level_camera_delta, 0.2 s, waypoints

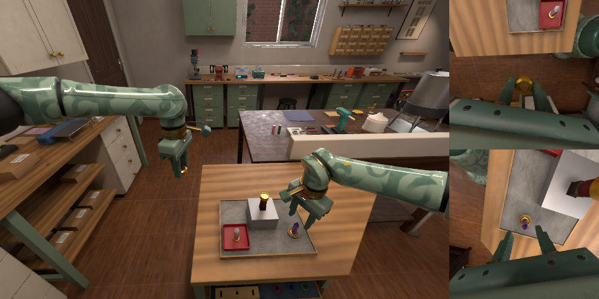R 235 485 337, -1 100 -1, -54 0 84, 46. L -134 353 418, 1 100 -1, -23 -1 -97, 35. Base. Camera 580, 0 56 83, 100 0 0

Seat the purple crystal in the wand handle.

R499519502500501500500 L500500500500500500465 B500500500
